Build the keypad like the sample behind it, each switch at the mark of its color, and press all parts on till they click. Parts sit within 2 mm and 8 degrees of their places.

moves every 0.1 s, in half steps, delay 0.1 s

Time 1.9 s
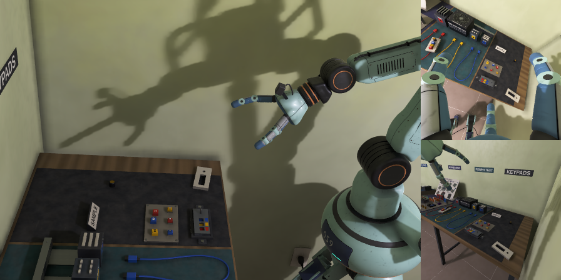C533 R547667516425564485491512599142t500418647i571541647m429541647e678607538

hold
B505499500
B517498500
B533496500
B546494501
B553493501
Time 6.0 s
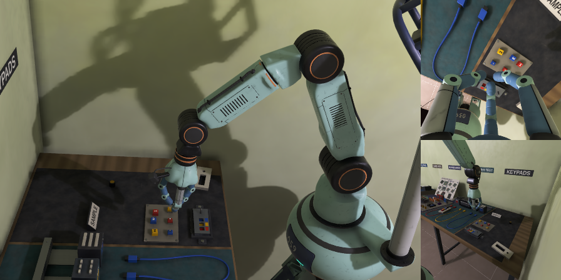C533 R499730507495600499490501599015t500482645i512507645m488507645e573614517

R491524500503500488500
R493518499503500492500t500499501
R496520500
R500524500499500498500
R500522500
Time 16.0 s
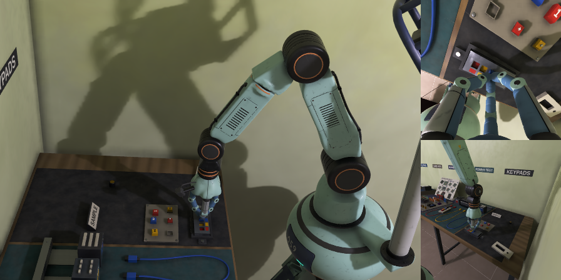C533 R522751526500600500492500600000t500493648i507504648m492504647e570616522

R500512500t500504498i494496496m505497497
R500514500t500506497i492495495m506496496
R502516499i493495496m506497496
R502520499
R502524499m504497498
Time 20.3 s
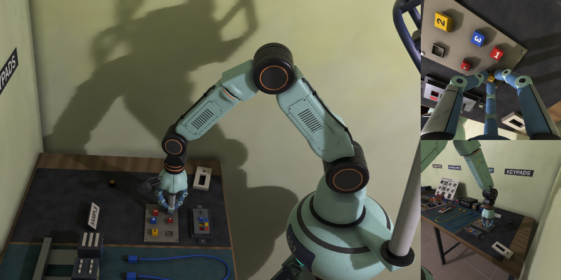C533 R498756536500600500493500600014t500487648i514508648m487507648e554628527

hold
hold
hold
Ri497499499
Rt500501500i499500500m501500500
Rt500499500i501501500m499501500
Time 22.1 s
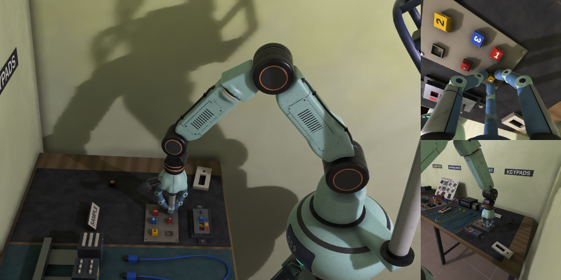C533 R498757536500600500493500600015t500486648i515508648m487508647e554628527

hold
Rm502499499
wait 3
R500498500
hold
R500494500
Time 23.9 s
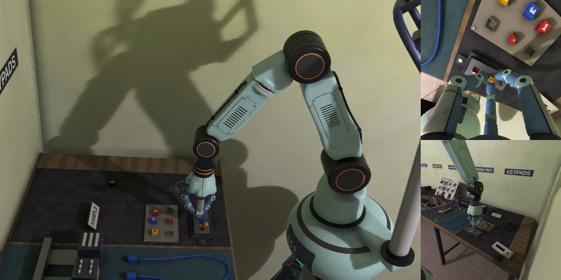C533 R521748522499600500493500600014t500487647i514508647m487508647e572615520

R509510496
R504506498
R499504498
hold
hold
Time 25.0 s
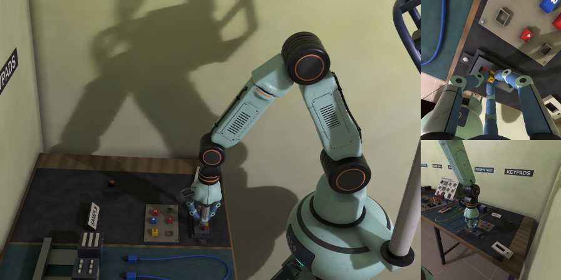C533 R522752521499600500493500600014t500487647i514508647m487508647e570616520

R500510500
R500508500t500501500i496499499m503499499
R500504500
R500502500
R500502500i496499498
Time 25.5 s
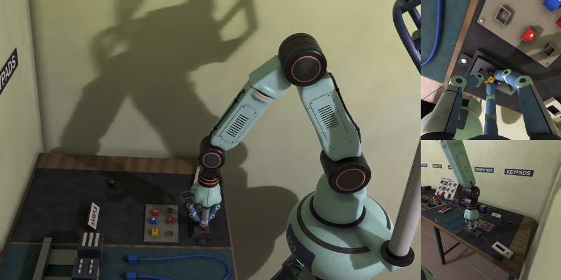C533 R522754521499600500493500600014t500486647i514508647m487508647e568617520

R500502500i497499498
Rt500501500i499500500m501500500
Rt500499500i501501500m499501500
R500498500t500496500i503502500m497502500
Rt500495500i504502500m496502500
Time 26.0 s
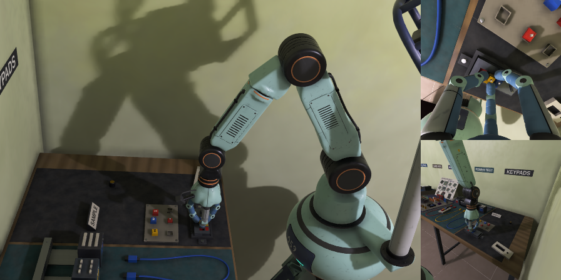C533 R522754521499600500493500600017t500485647i515509647m485508647e568617520

R500500500t500496500
Ri501500500m499500500
Ri499500500m501500500
Rt500498499i500500499m499501499
Rm499501500
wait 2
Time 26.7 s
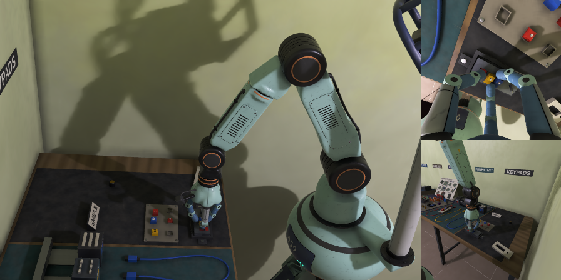C533 R522754521499600500493500600025t500479646i517510646m482510647e568617520

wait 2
R500494500
R500490500t500504500i496498500m505497500
R500488500
R500488500t500504500i496498500m505497499
R500490500t500504500i496498500m505497499
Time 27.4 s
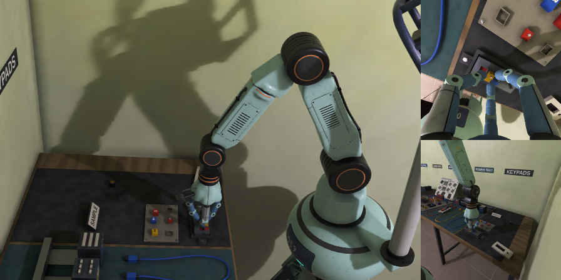C533 R522751521499600500493500600017t500483646i514508646m486508647e570616520

R500494500499500498500t500504500i496498500m505497500
R500496500t500504500i496497500
Rt500504500i496497500m504498500
R500502500t500504500i496497500m505497500
R500506500t500504500i495498500m505497500
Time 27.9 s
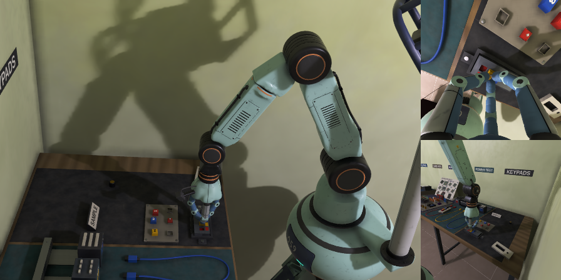C533 R522751521500600500493500600003t500490646i509505647m493504647e571615520

R500510500t500504500i495498500
R500512500t500505500i496498499
R500514500t500501499m504498498
R500516500t500504498i493496496m507496496
R499522498
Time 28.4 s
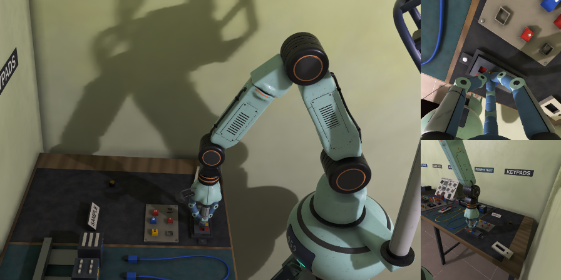C533 R522752521500600500493500600000t500491647i506503647m495503647e569616520

R499526498
R501528497i496498498
R501528497t500505497i493497497m508497497
hold
hold
R500506496
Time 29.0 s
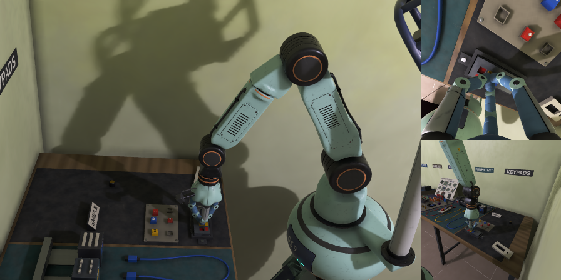C533 R522753522499600500493500600000t500493646i505501645m496501645e569617520

R494486496t500504498i495498498m506498498
R466468502t500501500i498499499m502498499
R435460507t500494500i506503499m494503499
R410474509t500489500i510507500m489507500
R402494510500498500500m490507500
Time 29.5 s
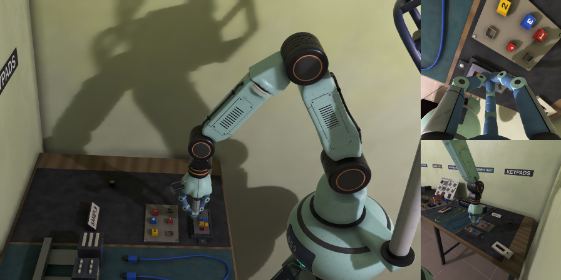C533 R507746523500600500493500600012t500484647i512506646m489506646e567618521

R423506508i507505501
R458512503
R486510502m498501500
R496506502
hold
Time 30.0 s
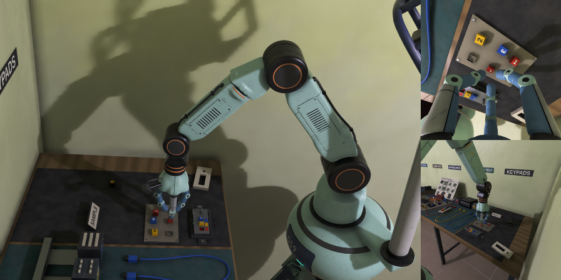C533 R499748524500600500492500600022t500481647i517509647m484510646e559623521

R500502500
hold
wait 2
R501516497
R501530497
R501530497
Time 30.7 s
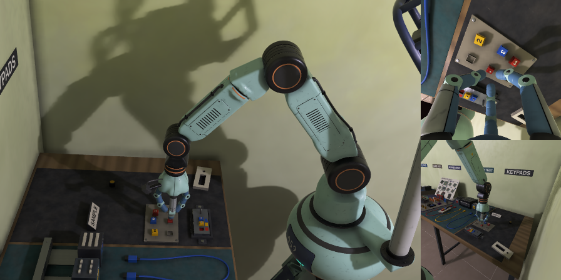C533 R499751523500600500492500600023t500481647i517509647m483510646e557625521

R502524499
R500516500500502500500
R500512500
R500510500
R500506500
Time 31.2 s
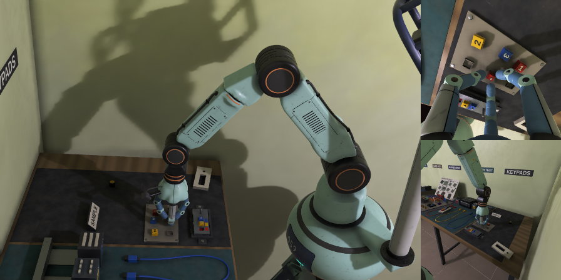C533 R499756523500600500493500600023t500481647i517509647m483510646e555627521

R500502500
Rt500505500i496498500m504498500
hold
Rt500505500i496498500m504498500
Rt500505500i499500500m504498500
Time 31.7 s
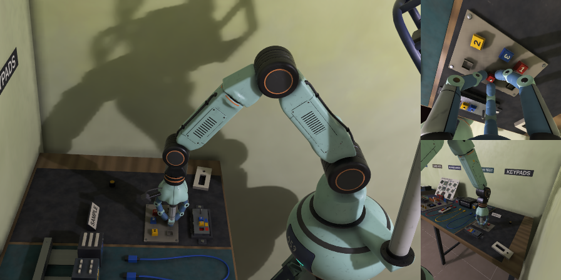C533 R499756523500600500493500600016t500485647i515508647m486508646e555627521

Rt500502500i499499500m500499500
Rt500501499i497498499m502499499
Ri496498498
hold
hold
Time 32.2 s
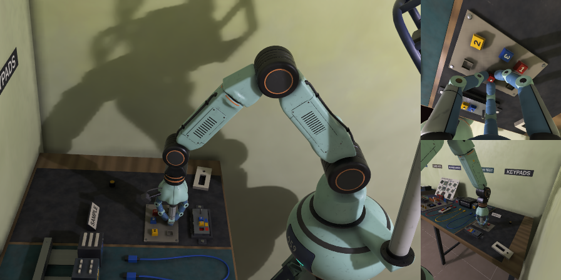C533 R499756523500600500493500600014t500486647i514508647m487508647e555627521

hold
R500498500
R500496500
R500492500i498499499
R500480500
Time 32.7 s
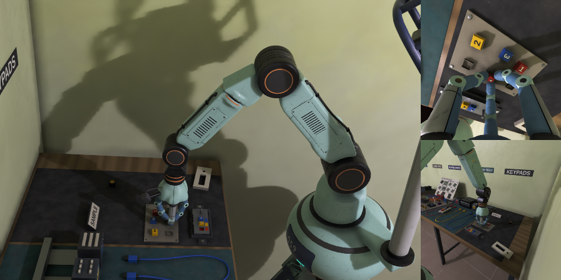C533 R499756523500600500493500600014t500486647i514508647m487508647e555627521

R505466498
R533460490
R566466482
R594482474
R601500471
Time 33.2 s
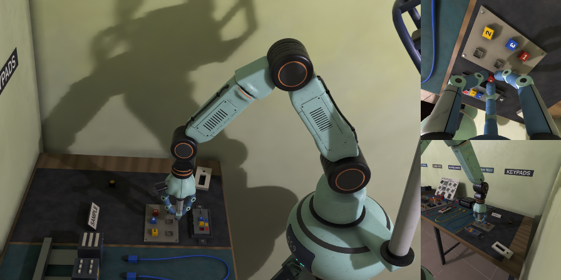C533 R508748520500600500493500600014t500486647i514508647m487508647e567618520

R575510478
R541512489
R515510495
R504508498
hold
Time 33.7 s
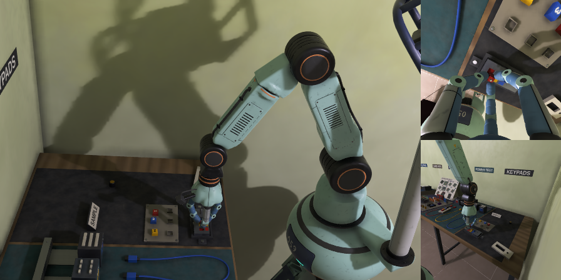C533 R523750516500600500493500600014t500486647i514508647m487508647e572615518

hold
hold
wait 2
R498506501501500497500
R498512501503502497500
R498512501501502497500
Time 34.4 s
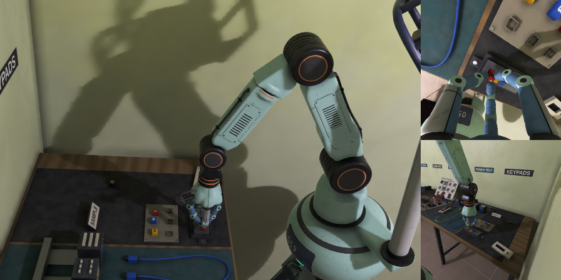C533 R523751516501600501493500600014t500486647i514508647m487508647e570616518

R500510500
R501508502
R500506500
R500506500
R500506500
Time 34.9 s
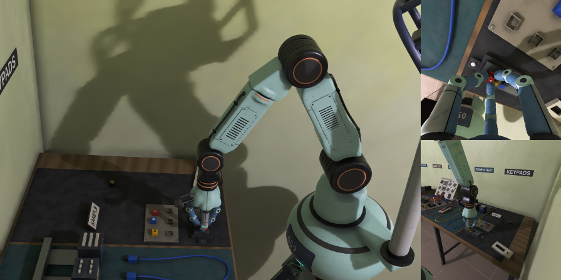C533 R523753516502600501494499600014t500486647i514508647m487508647e568617518

hold
hold
Rt500501500i499500500m501500500
Rt500499500i501501500m499501500
Rt500496500i503502500m497502500
hold
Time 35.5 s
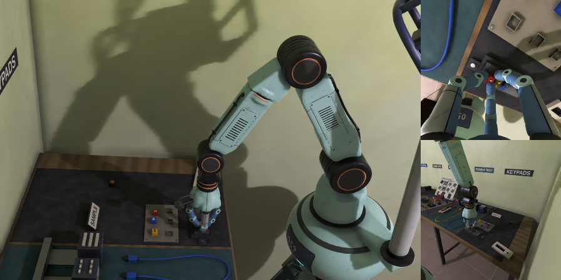C533 R523754516502600501494499600017t500485647i515509647m486508647e568618518

Rt500497500
Rt500496500i502501500m498501500
Rt500497500
hold
hold
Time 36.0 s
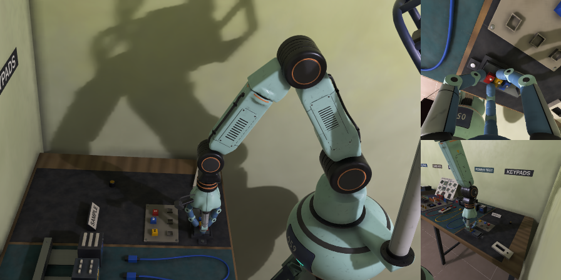C533 R523754516502600501494499600025t500479647i518510647m483510647e568618518

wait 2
R500494500
R500488500t500505500i495497500m505497500
R500488500
R500488500t500506500i495497500m505497500
R500490500t500505500i495497500m505497500
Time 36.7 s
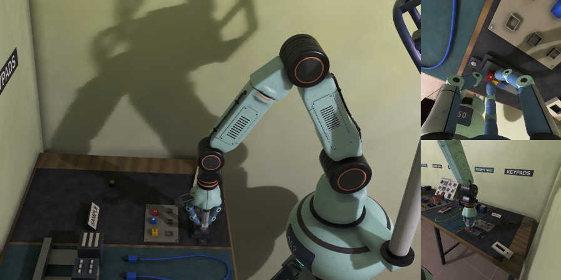C533 R523751516502600501494499600015t500484647i514508647m487508647e570616518

R500494500499500503500t500505500i495497500m505497500
Rt500505500i495497500m505497500
Rt500505500i495497500m505497500
Rt500506500i495497500m505497500
R499504498t500502499i497499499m502498499
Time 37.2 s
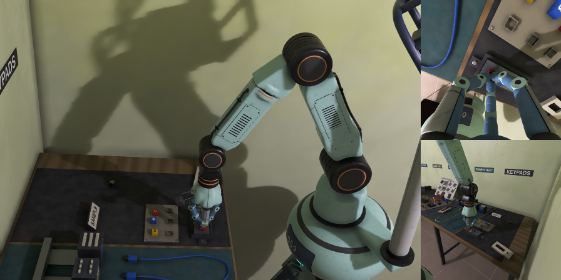C533 R523751516501600500494500600001t500492647i507504648m493504648e571616518

R502508499t500505497i493496496m507496496
R500512500t500506497i493496496
R500514500
R500516500t500505498
R500520500t500506497i493496496m508495496
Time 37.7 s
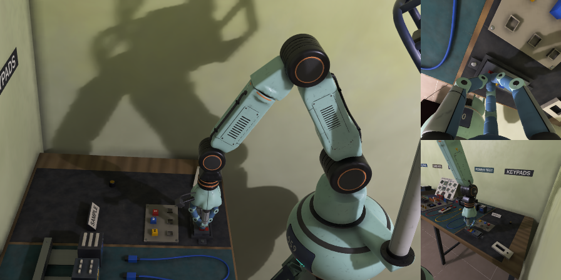C533 R523753516500600500494500600000t500494646i505502646m495502646e569617518

R502526499
R502526499
R502528499
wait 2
R501510497
R501490497t500505498m507496497
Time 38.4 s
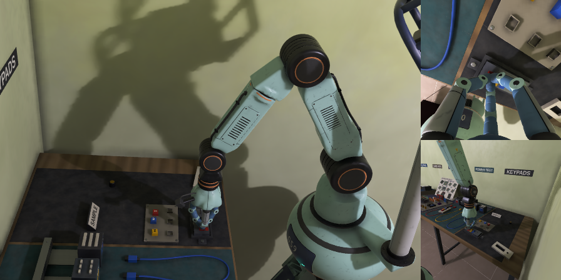C533 R523752516500600500494500600000t500494646i505503646m496503646e569617518

R502474499t500495500i502502500m497501500
R502466504t500477501i520512501m480511501
R499474518499502507500t500466500i531518500m469518500
R498490536499504512500t500471500i528516500m472517500
R501496561500504515500t500484499
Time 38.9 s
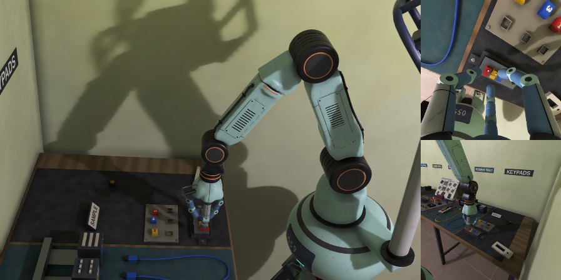C533 R523747520496600500495500600056t500462647i530517647m470517647e575613520

R501496582503506516500
R500496598505508515500
R499498607506510513500
R500500614507510506500
R498500615506510499500
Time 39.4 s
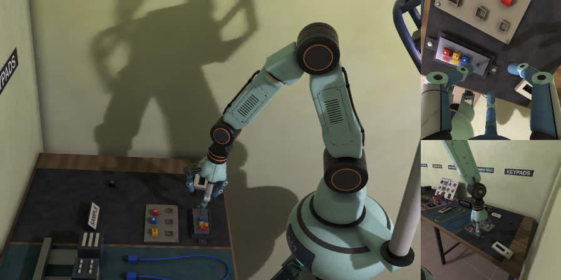C533 R522746547484599503503497600071t500457647i537521646m463522647e577612528

R497502606504508494500
R496504600500508489500
R498510584498508486500
R499514562495506485500
R498516540495502485500
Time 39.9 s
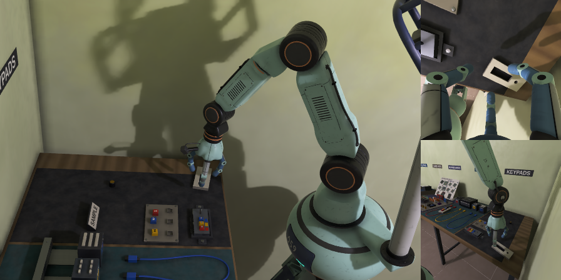C533 R522748572496600501510499600071t500457647i538521646m463522647e570617540

R498516521496502486500
R499514507
R501508502499500498500
R500504500
hold
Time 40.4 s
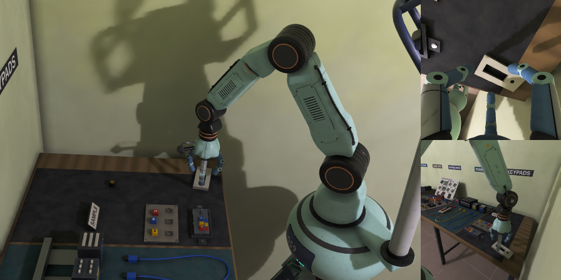C533 R522751574501600500510500599071t500457647i538521646m463522647e566620543

hold
hold
hold
R499516498501500502500
R501532497
R501530497
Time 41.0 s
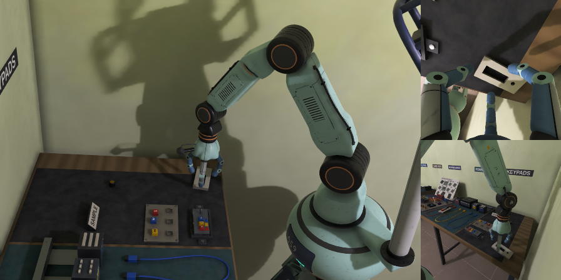C533 R522754574500600500510500599071t500457647i538521646m463522647e564621544

R499520498
R498514501
R500510500
R500506500
R500504500
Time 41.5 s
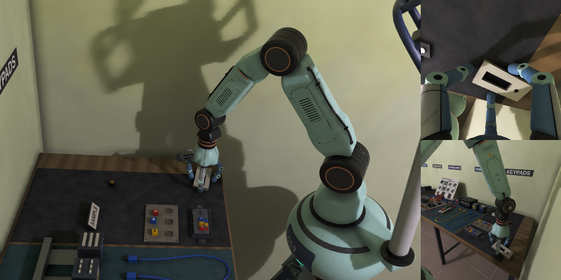C533 R522758574500600500510500599071t500457647i538521646m463522647e562623545

hold
Rt500505500i496498500m504497500
hold
Rt500505500i496498500
Rt500505500i496498500m504498500
Rt500505500i496498500m504498500
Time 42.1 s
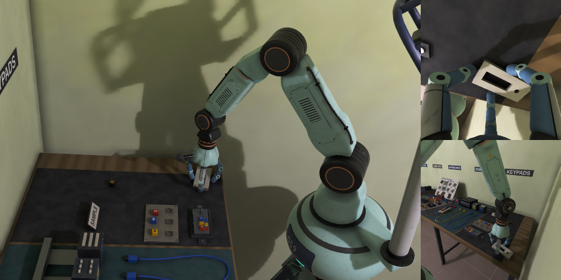C533 R522758574500600500510500599063t500462647i534520647m465520647e561623545

Rt500505500i496498500m505498500
Rt500502500i499500500m505497500
Rt500503499i496498499m505497499
Rt500507497i491494497m510494497
Rt500511496i485491495m515492495
Rt500511497
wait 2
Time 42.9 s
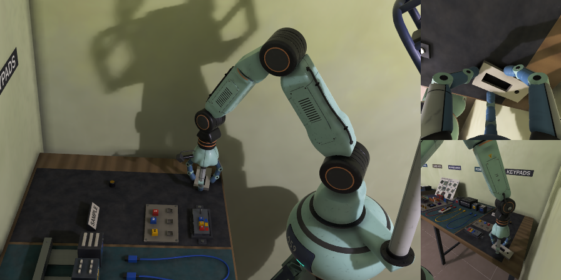C533 R522758574500600500510500599054t500468646i531517646m468519646e561623545

R500492500
R500480500
R500466500
R501456497
R502452484502500505500
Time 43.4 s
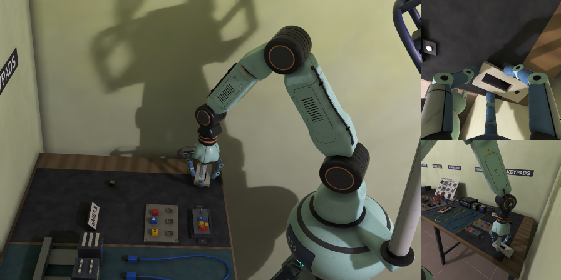C533 R522751573500600500510500599054t500468646i531517646m468519646e566620543

R505454467505498511500
R507462442506494513500
R509474422506492515500
R509486406504492514500
R510494399500490511500
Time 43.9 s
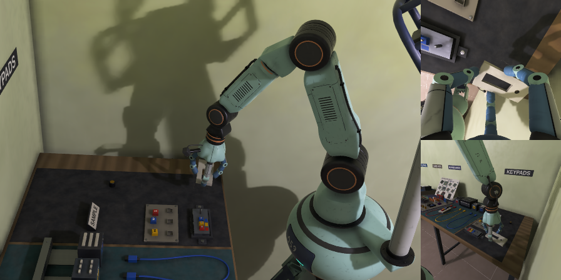C533 R523743556487599505505495600054t500468646i531517646m468519646e579611531

R510498397497490508500
R510500397495490502500i485493495m514493496
R509502400496490495500
R505504408495490489500
R505504426495492485500
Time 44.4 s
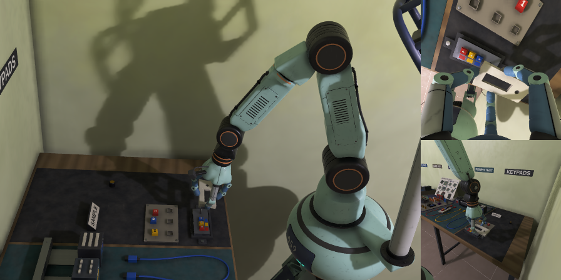C533 R526743529487599502496497600054t500468646i530518646m468519646e583609522

R503504442496494482500
R501510462497496484500
R500514480499498487500
R499512492
R499508498499500498500
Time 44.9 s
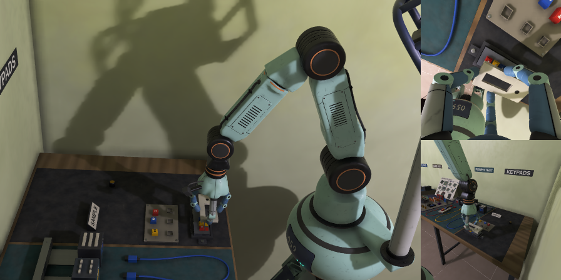C533 R526745520499600501492499600054t500468646i530518646m468519646e578612520

hold
hold
R500500500
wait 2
R495504498
R490510493
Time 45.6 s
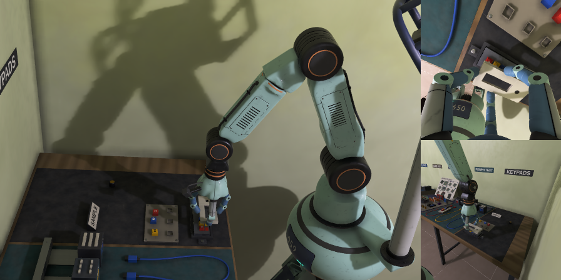C533 R526746520500600500493500600054t500468646i530518646m468519646e576613520

R487510490
R484510489
R487510490500502500500t500509497i485494495m515494496
R490510491
R496514495
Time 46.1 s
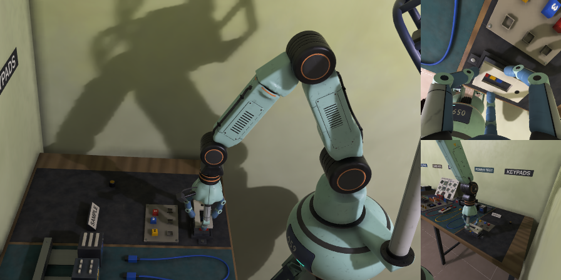C533 R522750517500600500493500600054t500468646i530518646m468519646e572615519

R499518498
R500518500
R500514500
R500510500
R500508500
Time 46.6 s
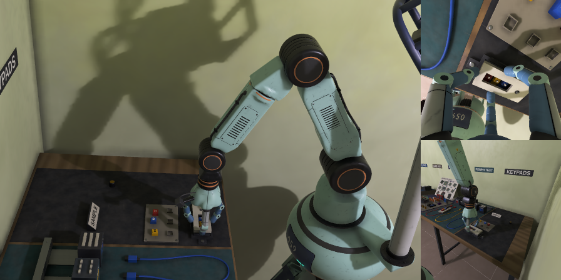C533 R522754517500600500493500600054t500468646i530518646m468519646e569617518

R500508500
R500506500
R500506500
Rt500506498i488495497m512496497
R500502500t500502499i496498499m504498499
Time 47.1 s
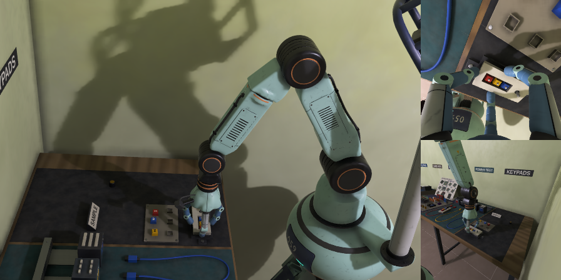C533 R522755517500600500493500600054t500468646i530518646m468519646e567618518

Rt500499500i501501500m499500500
Rt500497500i503502500m497501500
Rt500496500i503502500m496502500
hold
Rt500496500m499501500
Rt500496500i501500500m501500500
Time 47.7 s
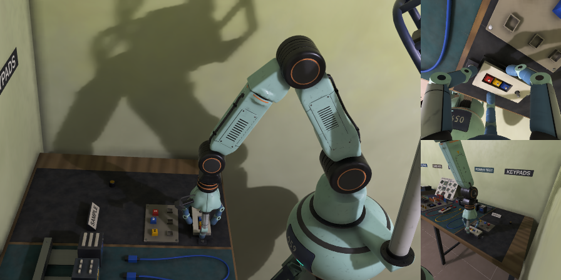C533 R522755517500600500493500600063t500463646i534520646m463521646e567618518

Rt500495500i503501500m500501500
hold
Rt500498501
Rt500499501
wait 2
R500492500
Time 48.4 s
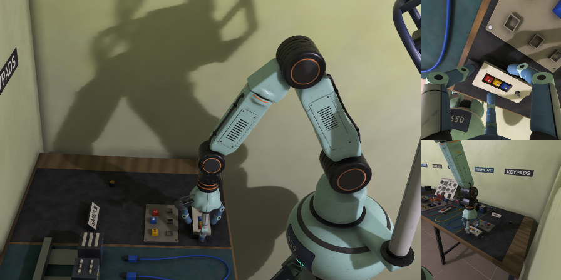C533 R522755517500600500493500600069t500457647i537521646m464522646e567618518

R501486502500502500500t500506500i495497501m504497501
R500484504500508500500t500512500i490494501m510494501
R497484508500516500500t500513500i490494500m510494500
R494488511500526500500t500502499i498499499m502499499
R496494515499532498500t500503499i496498499m504497499
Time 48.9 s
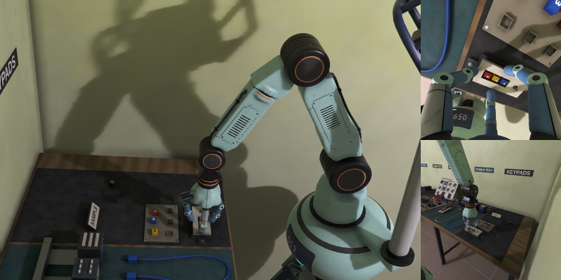C533 R522751519499600500506500600048t500469647i528516647m472517646e570616519

R495496519499532498500t500503500i496498500m504497500
R494498520500532500500t500503500i497498500m503498500
R495500518500532500500t500502500i498499500
R496500515500530500500i498499500m502499500
R498500510500524500500t500502499i498499499
